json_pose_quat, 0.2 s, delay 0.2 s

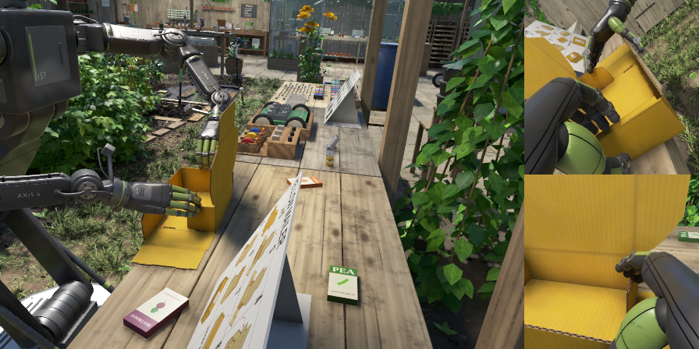R 464 -136 58, 27 67 -69, 95 -8 29, 96, tips 16 -20 119, 21 113 119, 5 115 121, -13 115 117, -28 111 98. L 486 98 86, 1 -29 -96, 1 96 -29, 36, tips 15 -21 124, 22 -72 125, 4 -71 124, -13 -72 122, -27 -75 109. Base. Camera 763 -1017 514, -8 93 -37, 99 11 5
{"right": {"position": [0.464, -0.136, 0.058], "rotation": [0.148, -0.638, -0.662, -0.365], "gripper": 0.096, "thumb": [0.016, -0.020, 0.119], "index": [0.021, 0.113, 0.119], "middle": [0.005, 0.115, 0.121], "ring": [-0.013, 0.115, 0.117], "little": [-0.028, 0.111, 0.098]}, "left": {"position": [0.486, 0.098, 0.086], "rotation": [0.006, 0.003, 0.989, -0.145], "gripper": 0.036, "thumb": [0.015, -0.021, 0.124], "index": [0.022, -0.072, 0.125], "middle": [0.004, -0.071, 0.124], "ring": [-0.013, -0.072, 0.122], "little": [-0.027, -0.075, 0.109]}, "base": [0.000, 0.000, 0.000]}

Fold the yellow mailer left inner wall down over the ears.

{"right": {"position": [0.452, -0.132, 0.043], "rotation": [0.169, -0.658, -0.644, -0.351], "thumb": [0.016, -0.021, 0.119], "middle": [-0.013, 0.103, 0.122], "ring": [-0.005, 0.097, 0.122], "little": [-0.028, 0.112, 0.097]}, "left": {"position": [0.488, 0.100, 0.077], "rotation": [-0.002, 0.019, 0.991, -0.130], "gripper": 0.041, "middle": [0.002, -0.081, 0.130]}, "base": [0.000, 0.000, -0.001]}
